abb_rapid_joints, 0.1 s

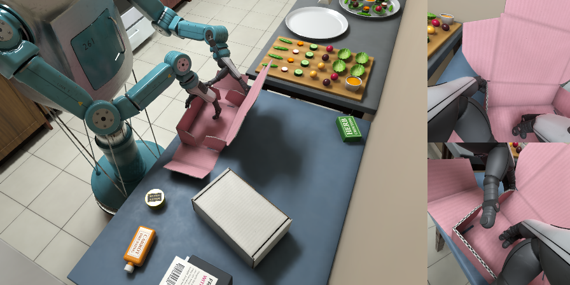R joints 44 1 -59 87 15 -91 53, 453 36 30, -23 -2 -97, 97 11 -23, 96, tips 15 -9 123, 21 106 124, 5 97 126. L joints 28 23 -25 93 51 -61 51, 521 93 67, -13 -78 -61, -94 -9 32, 96, tips 15 36 106, 20 -132 105, 4 -131 108. Torso joints 325. Base. Camera 783 -652 790, -25 57 -78, 94 33 -5
T_ROB_R: MoveAbsJ [44.3,1.1,-58.9,86.5,14.7,-90.9,52.8], vmax, fine, tool0;
T_ROB_R: g_MoveTo 95.5;
T_ROB_R: Set_thumb [15.3,-8.7,122.5];
T_ROB_R: Set_index [21.2,106.2,123.7];
T_ROB_R: Set_middle [4.6,97.5,126.3];
T_ROB_L: MoveAbsJ [27.6,22.7,-24.6,92.9,51.1,-60.8,51.4], vmax, fine, tool0;
T_ROB_L: g_MoveTo 96.0;
T_ROB_L: Set_thumb [14.9,36.2,106.5];
T_ROB_L: Set_index [20.0,-131.7,105.5];
T_ROB_L: Set_middle [3.7,-130.5,107.9];
Set_torso [325.3];
Set_base [0.0,0.0,0.0];

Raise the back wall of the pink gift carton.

T_ROB_R: MoveAbsJ [45.1,0.5,-58.0,82.0,16.6,-89.3,50.9], vmax, fine, tool0;
T_ROB_R: g_MoveTo 96.0;
T_ROB_R: Set_thumb [15.5,-7.1,123.1];
T_ROB_R: Set_index [21.2,106.3,123.7];
T_ROB_R: Set_middle [4.6,115.0,124.3];
T_ROB_L: MoveAbsJ [21.0,24.0,-24.1,98.9,47.2,-53.0,48.5], vmax, fine, tool0;
T_ROB_L: Set_thumb [14.9,36.5,106.3];
T_ROB_L: Set_index [23.0,-126.8,108.5];
T_ROB_L: Set_middle [3.6,-130.5,107.9];
Set_base [0.0,-0.1,0.0];
